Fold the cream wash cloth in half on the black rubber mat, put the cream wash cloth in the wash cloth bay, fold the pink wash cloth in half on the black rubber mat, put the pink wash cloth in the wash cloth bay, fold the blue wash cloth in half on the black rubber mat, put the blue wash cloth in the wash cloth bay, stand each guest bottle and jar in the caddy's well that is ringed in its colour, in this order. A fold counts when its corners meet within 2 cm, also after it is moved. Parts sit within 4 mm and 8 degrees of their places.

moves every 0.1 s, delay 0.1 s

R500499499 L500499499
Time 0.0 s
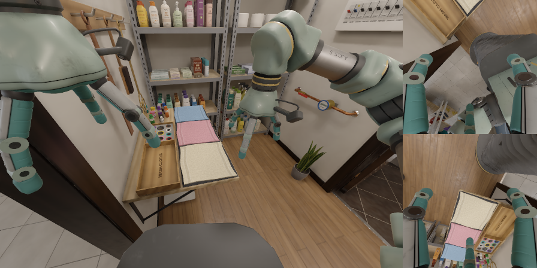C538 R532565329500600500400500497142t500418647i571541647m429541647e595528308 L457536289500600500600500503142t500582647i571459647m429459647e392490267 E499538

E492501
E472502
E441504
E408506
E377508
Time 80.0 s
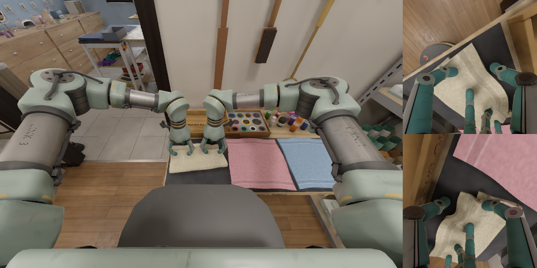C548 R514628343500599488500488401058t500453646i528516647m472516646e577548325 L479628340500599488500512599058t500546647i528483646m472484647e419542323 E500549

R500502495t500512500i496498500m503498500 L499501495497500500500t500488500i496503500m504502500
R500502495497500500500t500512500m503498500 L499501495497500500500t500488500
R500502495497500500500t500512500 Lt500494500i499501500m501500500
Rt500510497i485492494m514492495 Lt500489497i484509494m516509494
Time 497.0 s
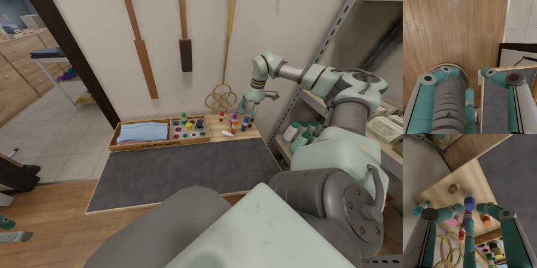C546 R561606389500600500421500439030t500477646i520511647m480511646e603546332 L386600261489598514442482580048t500532647i527484647m472484647e366529188 E464546

hold
hold
R499498498
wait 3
R500501500
R500504501
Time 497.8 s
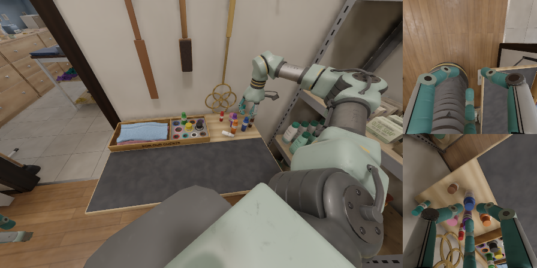C546 R561606389500600500421500439030t500477646i520511647m480511646e603546332 L386600261489598514442482580048t500532647i527484647m472484647e366529188 E464546

R500506501
R500507500
R500508500
R500510499
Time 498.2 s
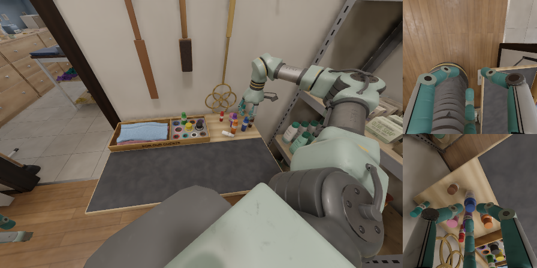C546 R561609390500600500421500439030t500477646i520511647m480511646e603546332 L386600261489598514442482580048t500532647i527484647m472484647e366529188 E464546

R500511499
R500511498
R500510499
R501508499
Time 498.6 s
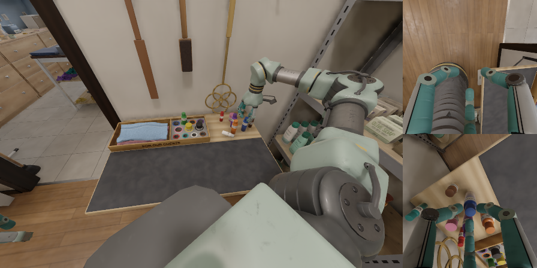C546 R561613390500600500421500439030t500477646i520511647m480511646e603547333 L386600261489598514442482580048t500532647i527484647m472484647e366529188 E464546

R501505499
hold
hold
Rt500504500i496498500m504499500
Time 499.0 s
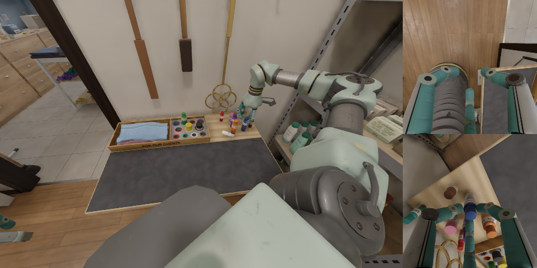C546 R561614390500600500421500439030t500477646i520511647m480511646e603548333 L386600260489598514442482580048t500532647i527484647m472484647e366529188 E464546

Rm504498500
Rt500504500i496498500m504498500
Rt500504500i495497500m504498500
Rt500504500m504498500
Rt500504500i495497500m504498500
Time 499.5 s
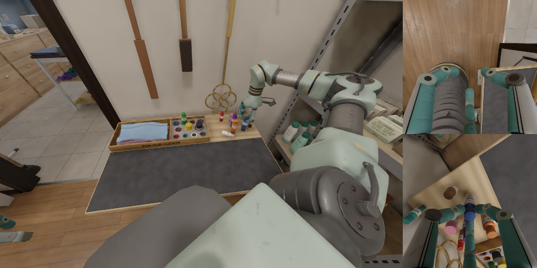C546 R561614390500600500421500439020t500482646i515509647m484509647e603548333 L386600261489598514442482580048t500532647i527484647m472484647e366529188 E464546

Rt500501500i499499499m501500500
Rt500503499i494497497m505497498
Rt500507496i490494494m509495495
Rt500509495i488493493m511493493
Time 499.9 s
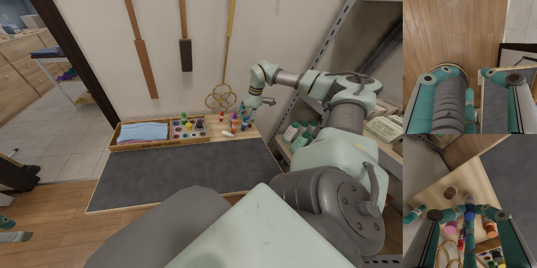C546 R561614390500600500421500439017t500483647i514508647m486508647e603548333 L386600261489598514442482580048t500532647i527484647m472484647e366529188 E464546

Rt500507497i490494495m509495495
Rt500505498i492495496m507496497
hold
hold
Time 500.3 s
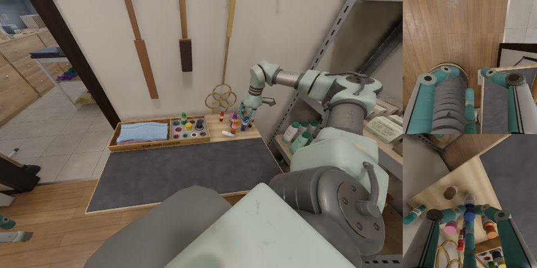C546 R561614390500600500421500439016t500483646i514508646m486508646e603548332 L386600260489598514442482580048t500532647i527484647m472484647e366529188 E464546

R499494499
R500491499
R500487499
R500484499
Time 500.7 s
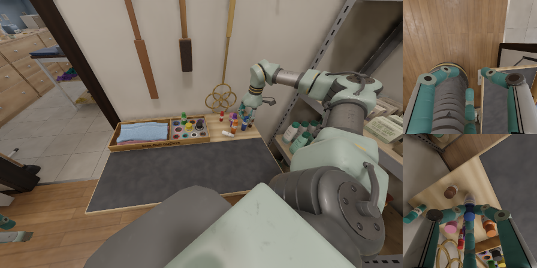C546 R561613390500600500421500439016t500483646i514508646m486508647e603548332 L386600260489598514442482580048t500532647i527484647m472484647e366529188 E464546

R500482498
R500480498
R499479498e497492502
R498478499e496491503
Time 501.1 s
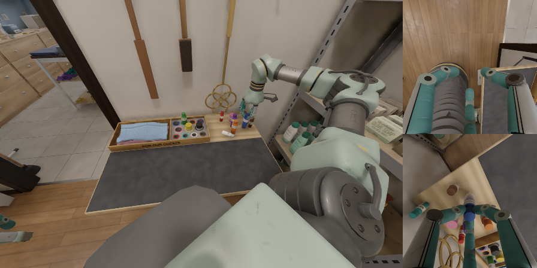C546 R561607389499600500421500439016t500483646i514508646m486508647e603546332 L386600260489598514442482580048t500532647i527484647m472484647e366529188 E464546

R496477499t500507497i491494496m509495495e495489503
R495476498t500508497i490494495m510495495
R492475497t500509496i490493494m511494494
R490475497i489493494
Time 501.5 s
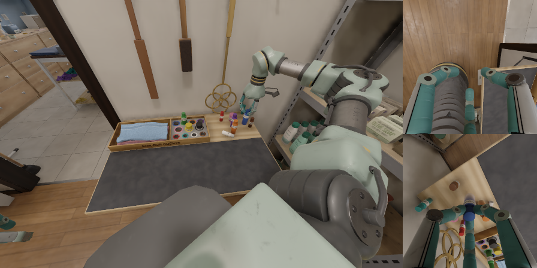C546 R558598384499600500421500439016t500483646i514508647m486508646e601541328 L385597254489598514442482579048t500532647i527484647m472484647e366526181 E464546

R487475496t500508496
R484476496500499499500
R480477495
R477479496500498500500
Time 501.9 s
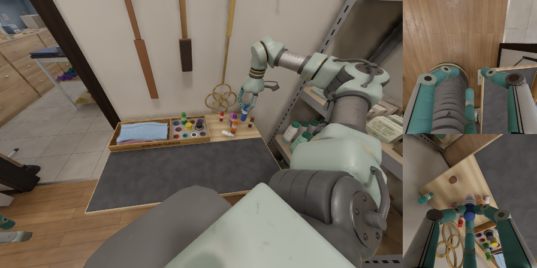C546 R553591384500600500421500438016t500483646i514508647m486508646e598537329 L385597254489598514442482579048t500532647i527484647m472484647e366526181 E464546

R475480495
R473482495
R471484494500498500500
R469486495
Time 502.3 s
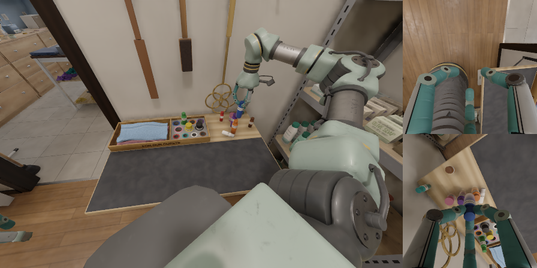C546 R545585382500600500422500437016t500483646i514508647m486508646e594534332 L385597254489598514442482579048t500532647i527484647m472484647e366526181 E464546

R468488495500498500500
R467489495500498500500
R466491495t500507497i491494496m508495496
R465492495500498500500t500506498i493495497m507496497
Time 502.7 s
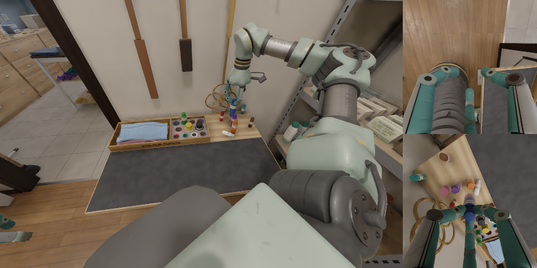C546 R535582381500600500424500435016t500483646i514508647m486508646e588530335 L385597254489598514442482579048t500532647i527484647m472484647e366526181 E464546

R464493496500498501500
R464494496500497501500
R464495497t500506497i492495496
R463497497500497500500
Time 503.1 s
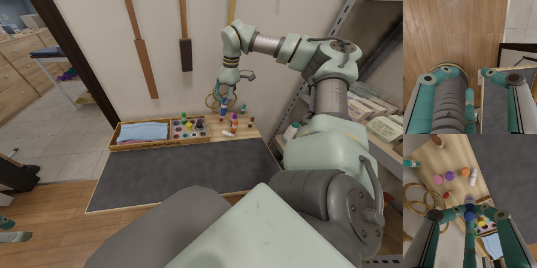C546 R523580380500600500426500433016t500483647i514508647m486508647e581528339 L385597254489598514442482579048t500532647i527484647m472484647e366526181 E464546

R463498497
R462498497500497500500
R463499498
R463498499500497501500
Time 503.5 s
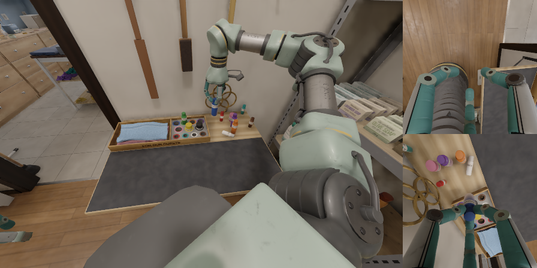C546 R512580380500600500427500431016t500483646i514508647m486508647e571526342 L385597254489598514442482579048t500532647i527484647m472484647e366526181 E464546

R463499500
R463498500500497500500
R463498501501497500500
R463498502501497500500
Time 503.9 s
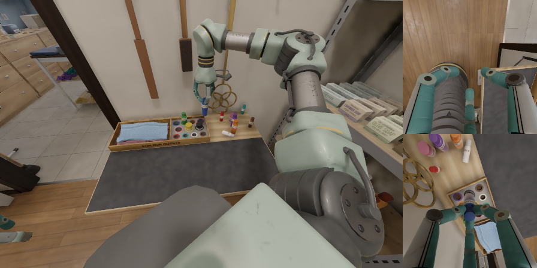C546 R500580380500600500429500429016t500483646i514508647m486508647e561525345 L385597254489598514442482579048t500532647i527484647m472484647e366526181 E464546

R464498503501497500500
R465499503500497500500e461495505
R465498504500497501500
R466499504500497501500
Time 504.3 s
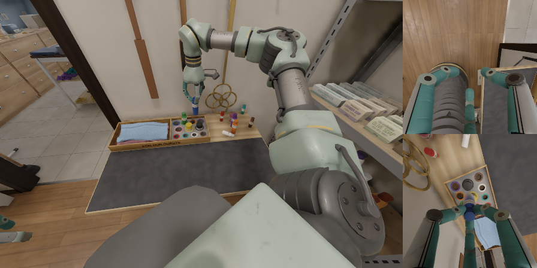C546 R489580381500600500432500427016t500483646i514508647m486508647e550523346 L385597254489598514442482579048t500532647i527484647m472484647e366526181 E464546

R466499506500497501500
R467500506500497500500
R468501508501497500500
R470503508501497500500
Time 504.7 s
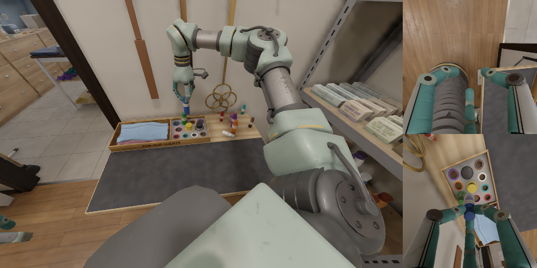C545 R478579394500600500434500425016t500483646i514508647m486508647e539522357 L386596264489598514442482579048t500532647i527484647m472484647e367524191 E464546

R472507509501497500500
R474509509500497500500
R477513509500497500500
R480515509500497500500
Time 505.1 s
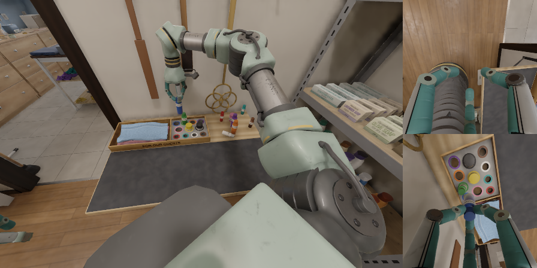C545 R470582397500600500437500423016t500483646i514508647m486508647e528524357 L386596264489598514442482579048t500532647i527484647m472484647e367524191 E464546

R483518508
R487520507501498501500
R490521505
R493521504
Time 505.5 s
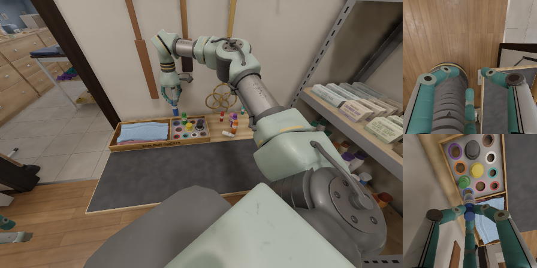C545 R465588399500600500438500421016t500483646i514508647m486508647e522529356 L386596264489598514442482579048t500532647i527484647m472484647e367524191 E464546

R495520503500499500500
R497520502
R498519501
R499518500
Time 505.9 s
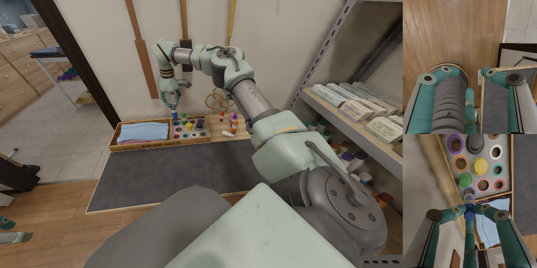C545 R463595400500600500439500421016t500483646i514508647m486508647e519533357 L386596264489598514442482579048t500532647i527484647m472484647e367524191 E464546

R500516500
R500515499
R501514499
R501511499
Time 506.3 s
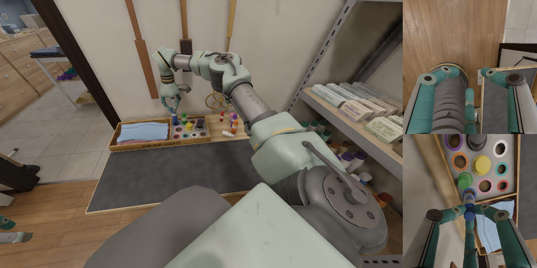C545 R462601401500600500439500421016t500483646i514508647m486508647e518536357 L386596264489598514442482579048t500532647i527484647m472484647e367524191 E464546

R501508499
hold
hold
hold
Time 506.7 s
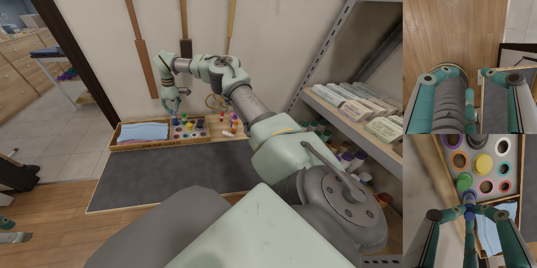C545 R462603401500600500439500421016t500483646i514508647m486508647e518538357 L386596264489598514442482579048t500532647i527484647m472484647e367524191 E464546

hold
hold
R502498499
R503498499
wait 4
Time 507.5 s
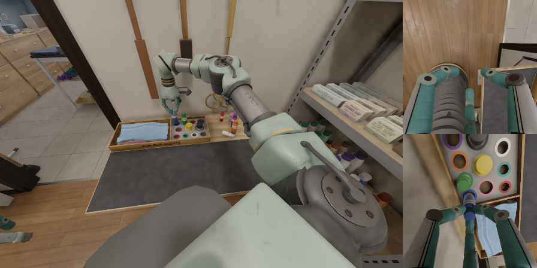C545 R463603401500600500439500421016t500483646i514508647m486508647e519538357 L386596264489598514442482579048t500532647i527484647m472484647e367524191 E464546

R503499497
R505499496
hold
R504500498
R502501499
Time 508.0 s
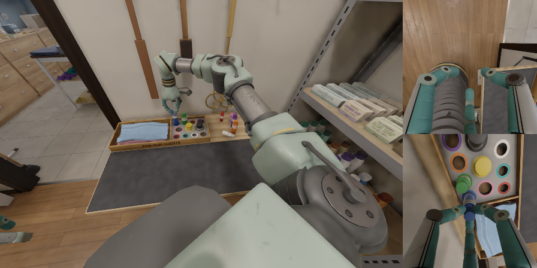C545 R464603400500600500439500421016t500483646i514508647m486508647e520537358 L386596264489598514442482579048t500532647i527484647m472484647e367524191 E464546

R501503499
R501504499
R501504499
R501505499
